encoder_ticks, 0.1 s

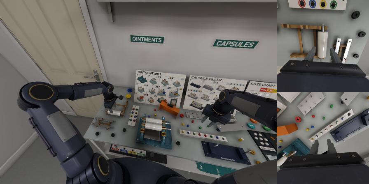R joints -2 13 -17 103 -18 61 24, 410 -339 174, 0 0 -100, -50 -87 0, 30. L joints 38 36 39 99 -48 62 -69, 465 296 82, -2 -1 -100, -100 5 1, 50. Torso joints 589. Base. Camera 53 16 707, 71 13 -69, 18 -98 0
2021,2199,1854,3215,1844,2741,2321,30,2478,2455,2494,3174,1497,2751,1258,50,589,0,0,2048

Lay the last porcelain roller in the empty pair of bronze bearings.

2021,2199,1853,3215,1844,2741,2321,30,2477,2472,2475,3176,1481,2723,1285,50,589,0,0,2048
